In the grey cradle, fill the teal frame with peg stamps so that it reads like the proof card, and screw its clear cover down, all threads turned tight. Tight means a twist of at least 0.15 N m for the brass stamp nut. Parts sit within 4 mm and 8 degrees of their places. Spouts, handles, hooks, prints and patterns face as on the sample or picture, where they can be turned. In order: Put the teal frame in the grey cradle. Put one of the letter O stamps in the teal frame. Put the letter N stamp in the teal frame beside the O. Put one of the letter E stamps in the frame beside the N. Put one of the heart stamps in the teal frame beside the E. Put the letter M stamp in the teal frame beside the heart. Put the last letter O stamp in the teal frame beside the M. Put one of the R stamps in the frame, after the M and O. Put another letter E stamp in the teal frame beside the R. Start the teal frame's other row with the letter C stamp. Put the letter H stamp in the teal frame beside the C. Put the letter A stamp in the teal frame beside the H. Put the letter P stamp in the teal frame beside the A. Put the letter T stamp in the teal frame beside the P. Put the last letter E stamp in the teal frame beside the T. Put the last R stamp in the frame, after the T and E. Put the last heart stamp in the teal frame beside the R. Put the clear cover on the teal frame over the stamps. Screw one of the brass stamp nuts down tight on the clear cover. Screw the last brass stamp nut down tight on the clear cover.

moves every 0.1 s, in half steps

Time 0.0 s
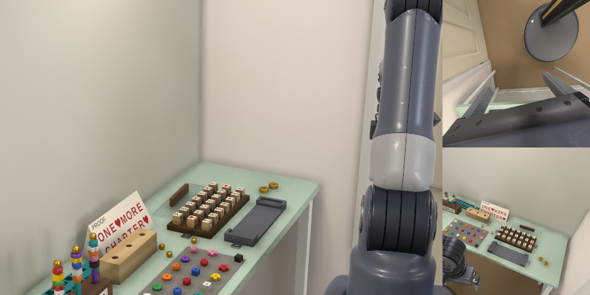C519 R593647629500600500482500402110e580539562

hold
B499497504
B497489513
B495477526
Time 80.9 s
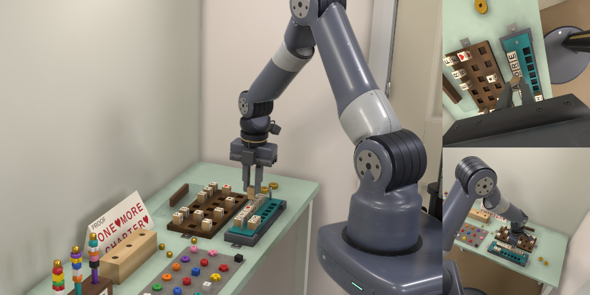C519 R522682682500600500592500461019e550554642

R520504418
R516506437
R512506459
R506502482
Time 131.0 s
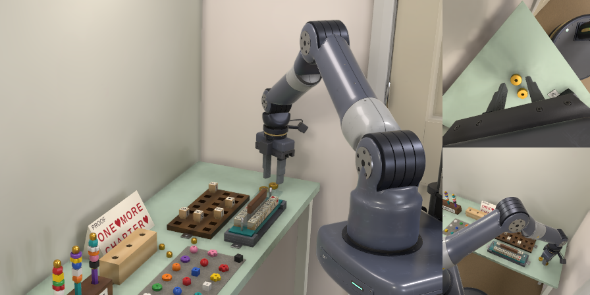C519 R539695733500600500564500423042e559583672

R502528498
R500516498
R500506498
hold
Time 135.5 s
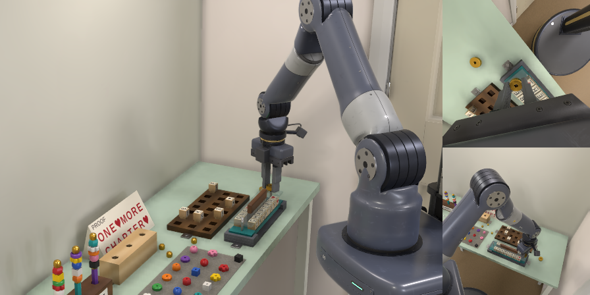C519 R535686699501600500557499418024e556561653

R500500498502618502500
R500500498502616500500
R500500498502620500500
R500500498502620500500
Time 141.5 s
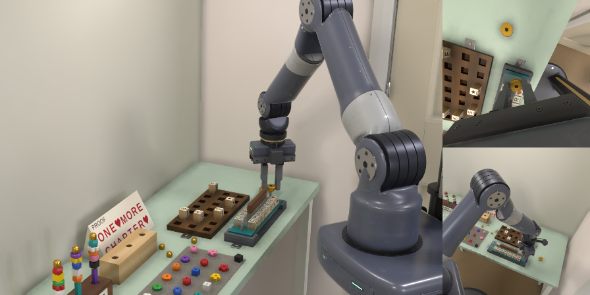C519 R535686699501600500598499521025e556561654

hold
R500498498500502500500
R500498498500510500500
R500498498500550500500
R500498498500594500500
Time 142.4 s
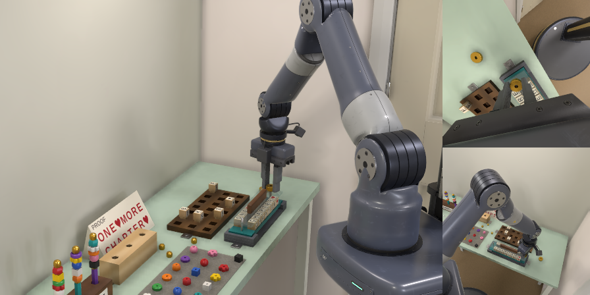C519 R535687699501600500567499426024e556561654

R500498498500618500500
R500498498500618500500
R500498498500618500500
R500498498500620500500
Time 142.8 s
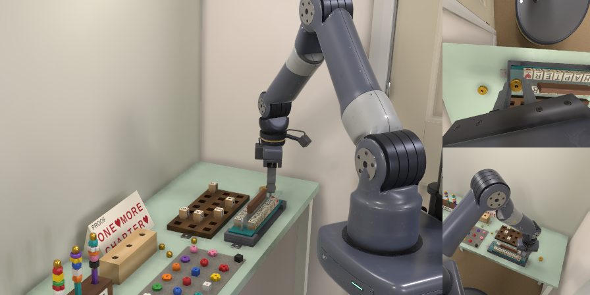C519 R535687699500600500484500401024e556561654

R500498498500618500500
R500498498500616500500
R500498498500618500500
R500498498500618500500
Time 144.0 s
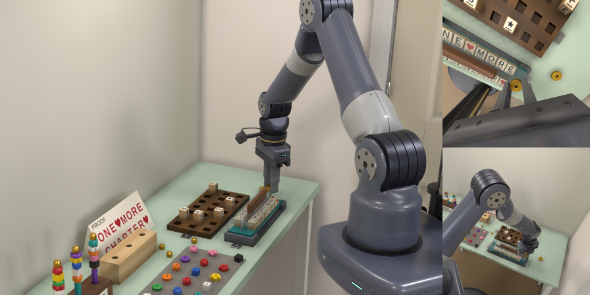C519 R535687699500600500471500596024e556561654

R500498498500618500500
R500498498500620500500
R500498498500618500500
R500498498500612500500
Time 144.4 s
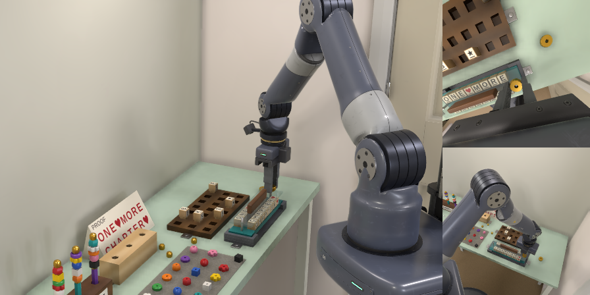C519 R535687699500600500557500582024e556561654

R500498498500568500500
R500498498500524500500
hold
hold
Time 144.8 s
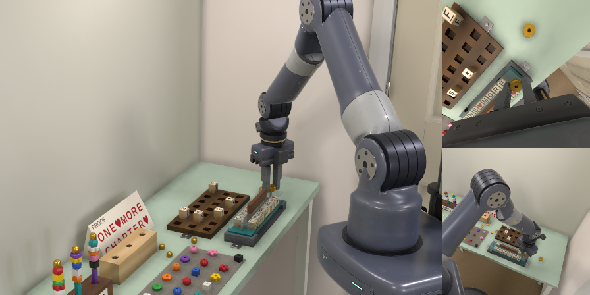C519 R535687699500600500579500561024e556561654

R498498498500500500510
R498498498500500500508
hold
hold
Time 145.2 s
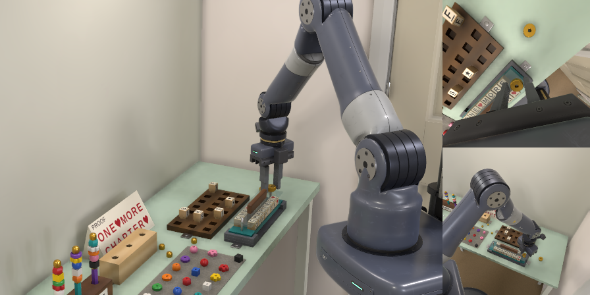C519 R534687699500600500579500561032e556561654

R502500500500492500500
R502500500500450500500
R500500498500406500500
R500498498500386500500
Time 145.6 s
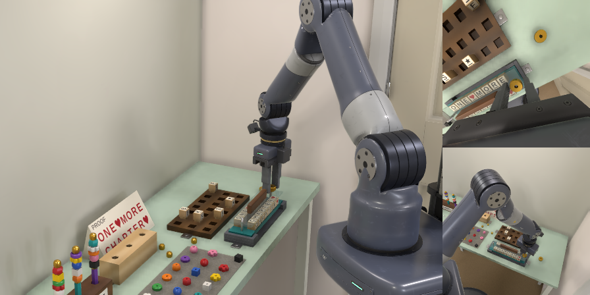C519 R535687699500600500552500585032e556561654

R500498498500382500500
R500498500500382500500
R500500500500382500500
R500500498500382500500
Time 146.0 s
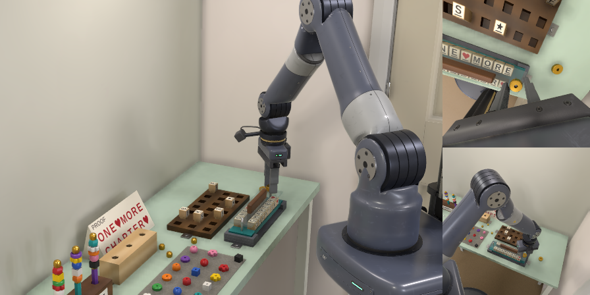C519 R535687699501600500466500594032e556561654

R500500498500380500500
R500498498500382500500
R500498498500382500500
R500498498500382500500
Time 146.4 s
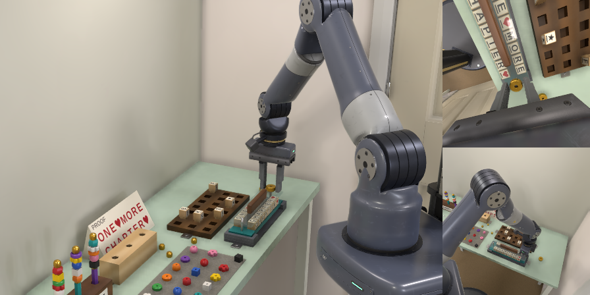C519 R535687699500600500405500531032e556561654

R500500500500382500500
R500500500500384500500
R500498498500382500500
R500498498500382500500
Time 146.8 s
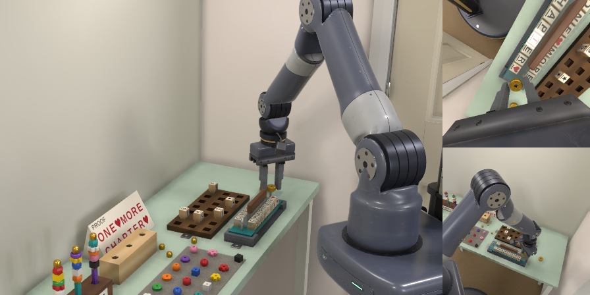C519 R534687699500600500416500445032e556561654

R500500498500382500500
R500500498500384500500
R500498498500384500500
R500498500500382500500
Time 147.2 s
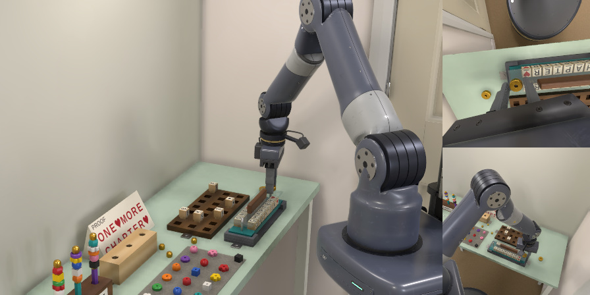C519 R535687699500600499489499401032e556561654

R500498500502380500500
R500500498502380500500
R500500498500380500500
R500500498500382500500
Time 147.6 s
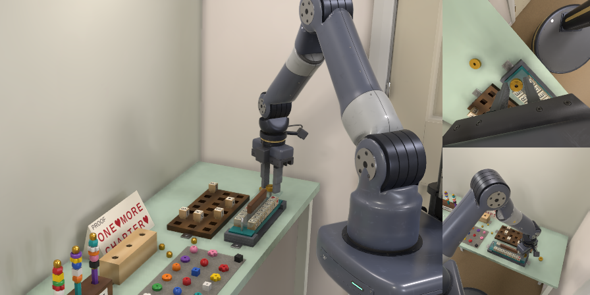C519 R534687699500600500572500430032e556561654

R500498498500382500500
R500498498500384500500
R500498500502392500468
R500500500502432500500
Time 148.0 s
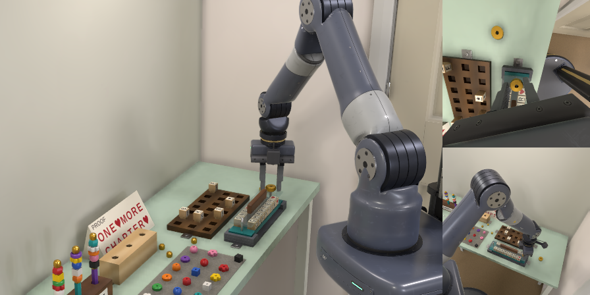C519 R534687699500600500599500510026e556561654

R500500498500476500500
hold
hold
hold
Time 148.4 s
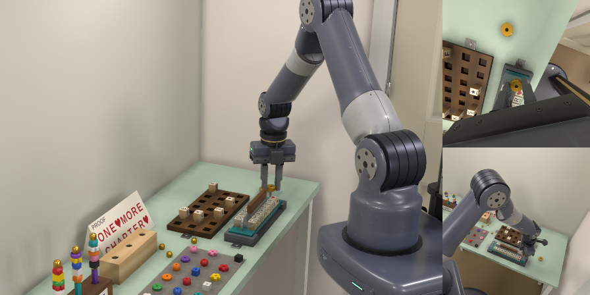C519 R535687699500600500598500521024e556561654

R500500498500550500500
R500500498500600500500
R500500498500618500500
R500500498500620500500
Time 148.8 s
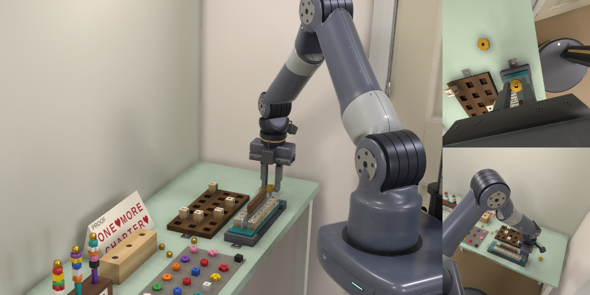C519 R535687699500600500588500453024e556561654

R500500498500620500500
R500500498500620500500
R500500498500618500500
R500500498500620502500
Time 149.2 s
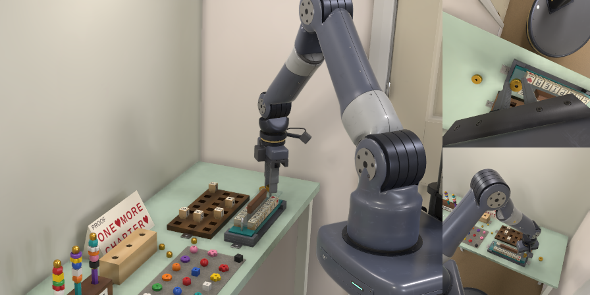C519 R535687699501600500518500402024e556561654

R500500498500618502500
R500500498500620500500
R500500500500618500500
R498500500500618502500
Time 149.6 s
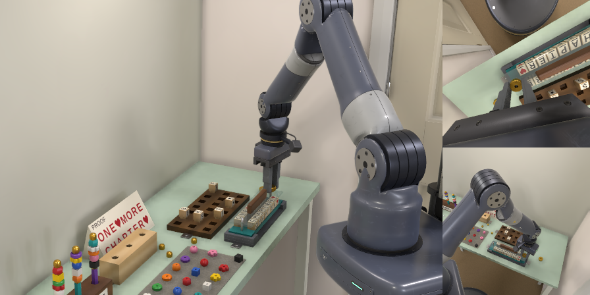C519 R535687699501600500434500425024e556561654

R498500500500618502500
R500500500500618500500
R500500500500618500500
R500500500500618500500
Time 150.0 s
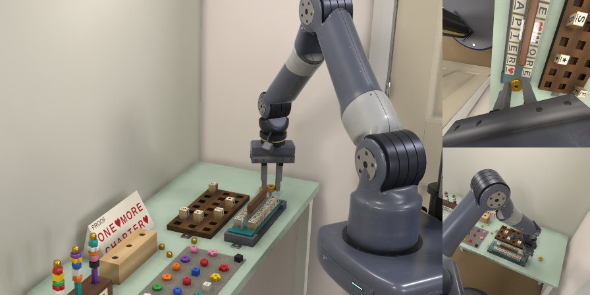C519 R535687699501600500400501505024e556561654

R500500498500618500500
R500500498500616500500
R500500498500616500500
R500500498500618500500
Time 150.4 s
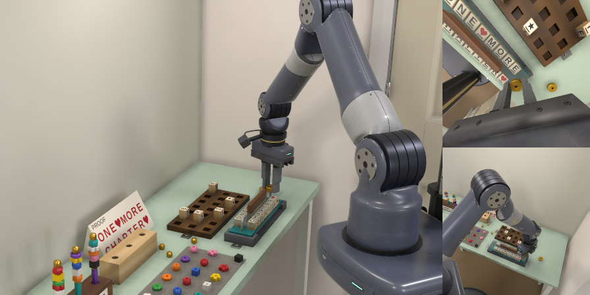C519 R535687699500600500441501580024e556561654

R500500498500618500500
R500500498500620500500
R500500498500618500500
R500500498500620500500
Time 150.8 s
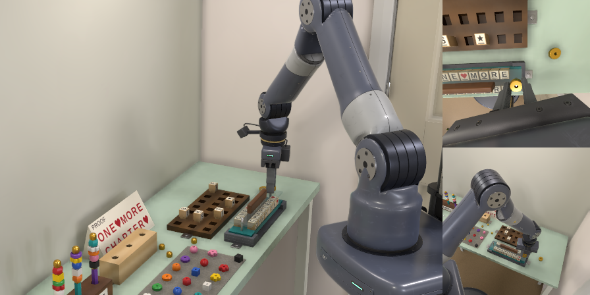C519 R535687699500600500527500596024e556561654

R500500498500618500500
R500500498500610500500
R500500498500570500500
hold
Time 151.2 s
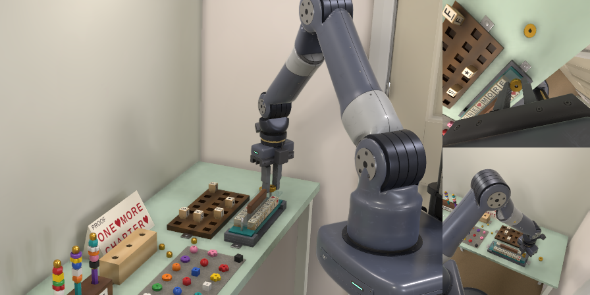C519 R535687699500600500579500561024e556561654

hold
R500500498500500500500
hold
R500500498500500500510
R500500498500500500508
hold
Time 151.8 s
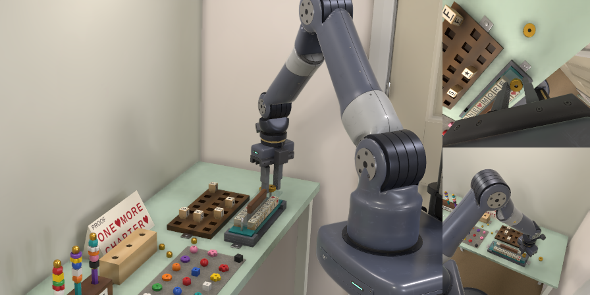C519 R535687699500600500579500561033e556561654

R500498500
R500498500500492500500
R500498500500450500500
R500498498502406500500
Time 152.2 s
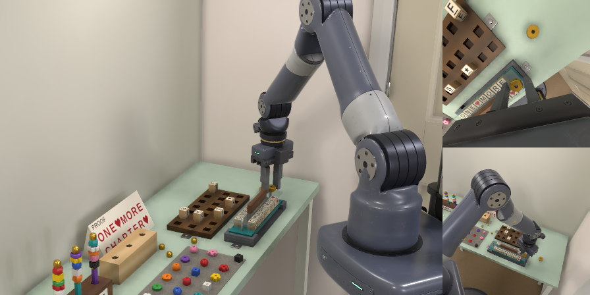C519 R535687699500600499568500573032e556561654

R500500498502386500500
R500500498500382500500
R500498498500382500500
R500498500500380500500
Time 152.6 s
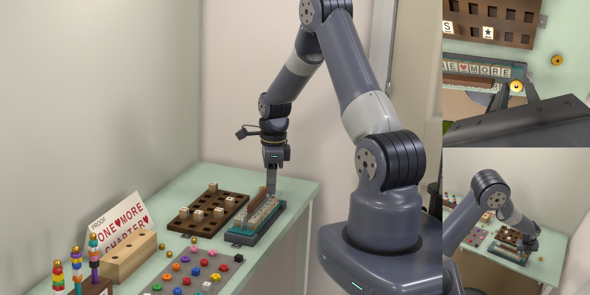C519 R535687699500600500487500599032e556561654

R500498500500382500500
R500500498500382500500
R500500498500380500500
R500500498500382500500
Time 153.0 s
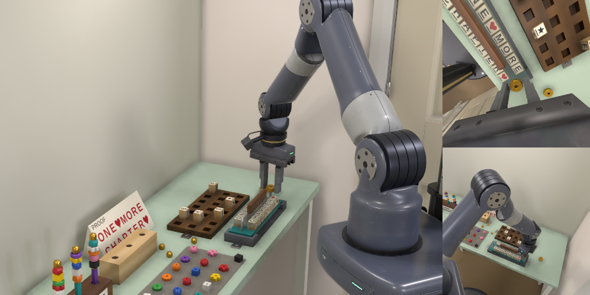C519 R535687699500600500414500551032e556561654

R500498498500384500500
R500498498500382500500
R500498500500384500500
R500500500502382500500
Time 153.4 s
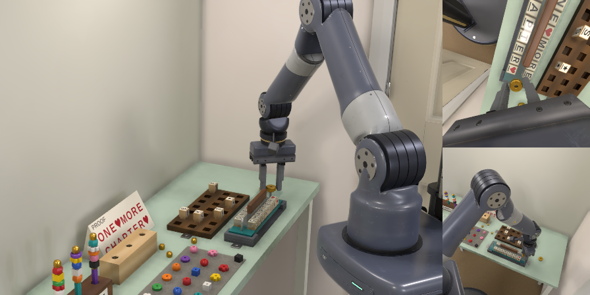C519 R534687699500600499406500466032e556561654

R500500498502380500500
R500498498500384500500
R500498498500384500500
R500500498500380500500
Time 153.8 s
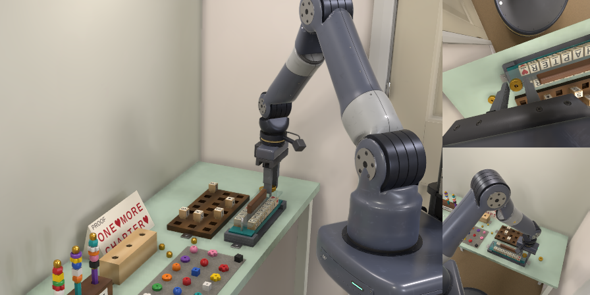C519 R534687699500600500468500405032e556561654

R500500498502380500500
R500498500502382500500
R500498500500384498500
R500500498500382498500
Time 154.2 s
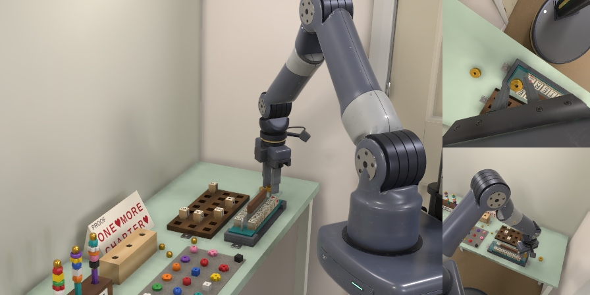C519 R535687699500600500554500416032e556561654

R500500498500382500500
R500498498500384500500
R500498500500382500500
R500500500500388500468
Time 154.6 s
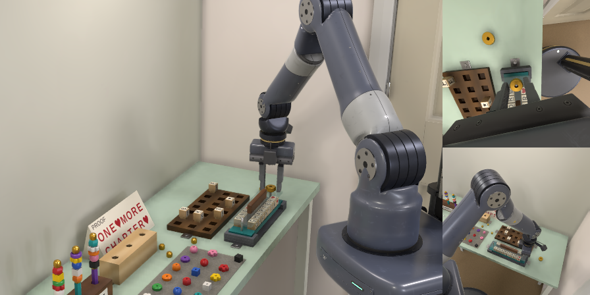C519 R534687699501600500600499490032e556561654

R500500498500432502500
hold
R500498498502498500500
hold
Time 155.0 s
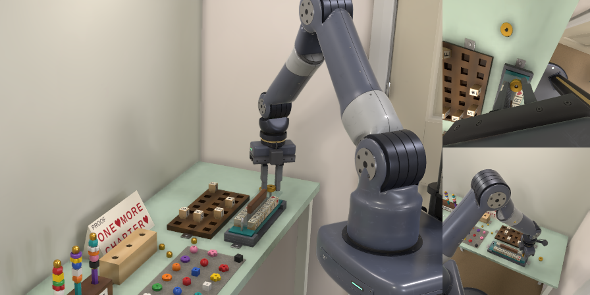C519 R535687699500600500598500520024e556561654

R500498498500500500500
hold
hold
R500498498500550500500
R500498498500600500500
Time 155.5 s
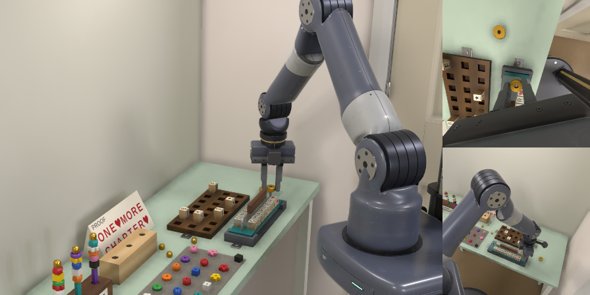C519 R535687699500600500600500494024e556561654

R500498498500616500500
R500498498500616500500
R500498498500620500500
R498498498500618502500
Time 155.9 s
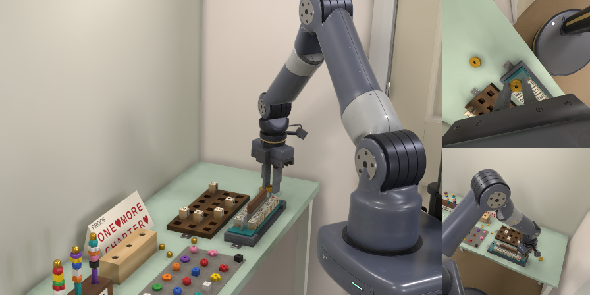C519 R535687699501600500559500419024e556561654

R498498498500620502500
R498498498500618500500
R498498498500618500500
R498498500500618502500
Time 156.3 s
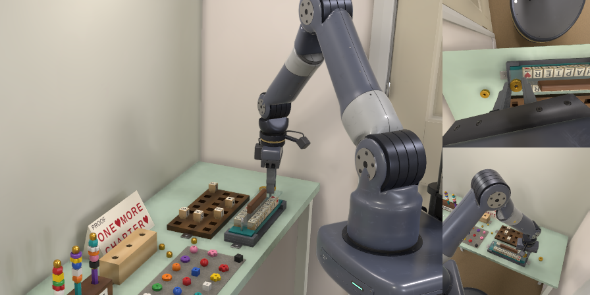C519 R535687699501600500474500404024e556561654

R500498500500618502500
R500498500500620502500
R498498500500618500500
R498498500500618500500
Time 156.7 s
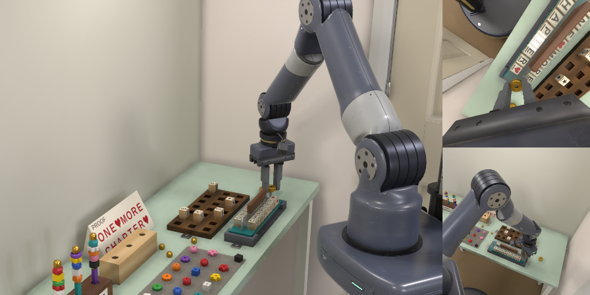C519 R535687699501600499408501460024e556561654

R498498498502620502500
R500498498502620502500
R500498500500620500500
R500498500500616500500
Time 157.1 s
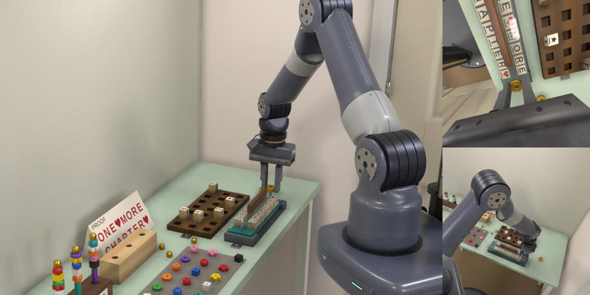C519 R535687699501600500412501548024e556561654

R500498498500618500500
R500498498500618500500
R500498498500618500500
R500498498500620500500
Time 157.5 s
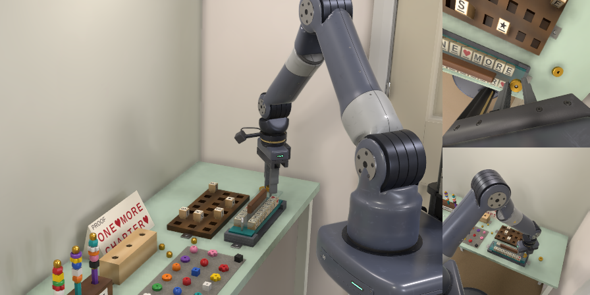C519 R535687699500600500482500598024e556561654

R500498498500618500500
R500498498500620500500
R500498498500620500500
R500498498500610500500
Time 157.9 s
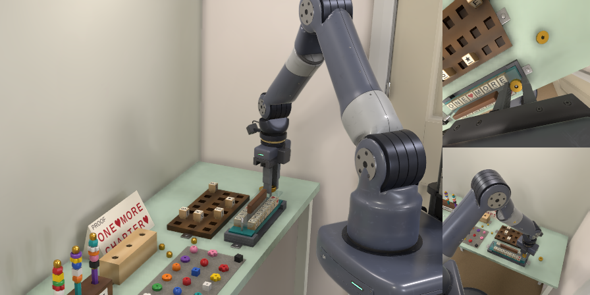C519 R535687699500600500565500576024e556561654

R500498498500568500500
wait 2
R500498498500500500500
hold
R500498498500500500510
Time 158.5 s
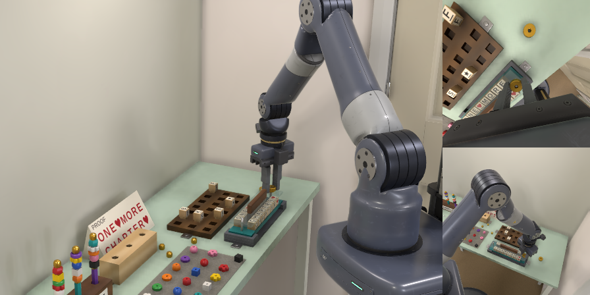C519 R535687699500600500579500561024e556561654

R500498498500500500508
hold
hold
R500500500500492500500
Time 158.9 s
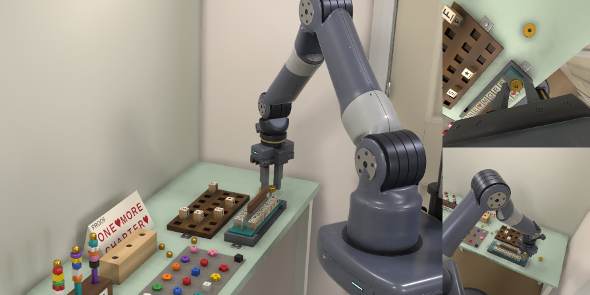C519 R535687699500600500579500562032e556561654

R500500500500452500500
R500500498500408500500
R500498498500390500500
R500498498500388500500
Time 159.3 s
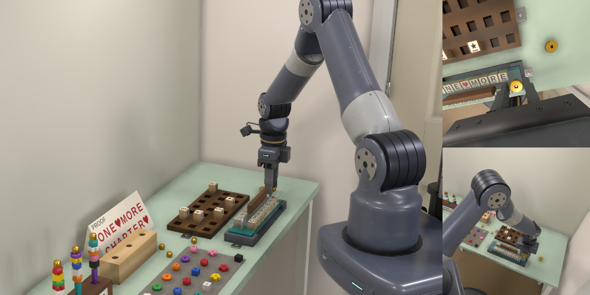C519 R535687699501600500523500597032e556561654

R500498498502386500500
R500500498500384500500
R500500498500384500500
R500498500500394500468
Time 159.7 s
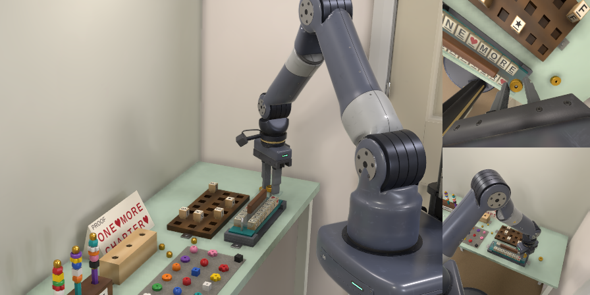C519 R535687699500600500440500580032e556561654

R500498500500434500500
R500500498500478500500
hold
hold
hold
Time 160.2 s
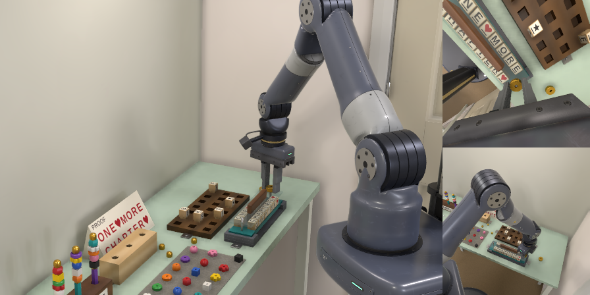C519 R535687699500600500426500567025e556561654

R500500498500542500500
R500500498500584500500
R500500498500598500500
R500500498500598500500
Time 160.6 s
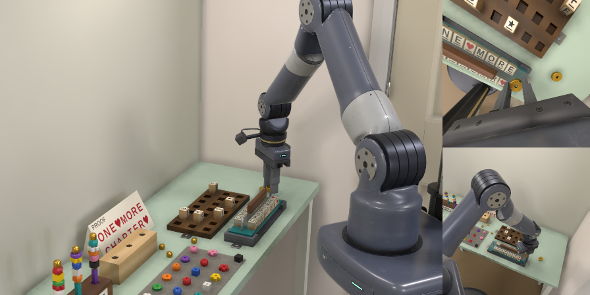C519 R535687699501600500467500595025e556561654

R500500498500600500500
R500500498500602500500
R500500498500600500500
R500500498500596500500
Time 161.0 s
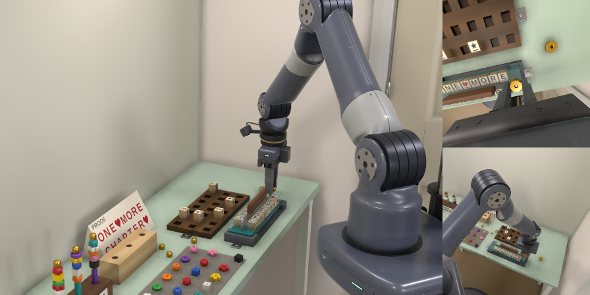C519 R535687699501600500541500591025e556561654

R500500498500578500500
R500500498500556500500
R500500498500532500500
hold
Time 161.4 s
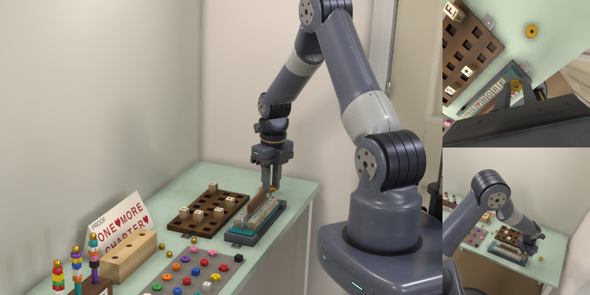C519 R535687699501600500577500564025e556561654

hold
R500500498500500500512
hold
hold
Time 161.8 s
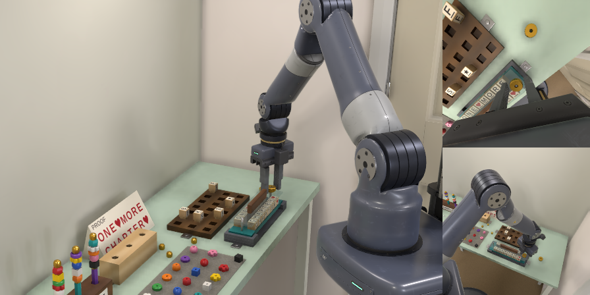C519 R535687699501600500577500564037e556561654

hold
R500496500
R500480500
R500464500
